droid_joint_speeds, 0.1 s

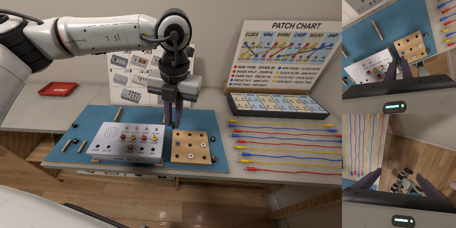R joints 163 79 -128 117 -63 115 -70, 300 -386 254, 0 0 -100, -94 -33 0, 128. L joints 104 31 -90 105 -77 93 -108, 422 102 139, 1 -1 -100, -3 -100 1, 16. Torso joints 305. Base. Camera 148 25 458, 68 21 -70, 30 -95 0

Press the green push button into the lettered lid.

[0.00, 0.00, 0.00, 0.00, 0.00, 0.00, 0.00, 0.00, 0.04, 0.62, 0.07, 0.75, 0.06, 0.04, 0.14, 1.00, 0.001, 0.000, 0.000, 0.00]
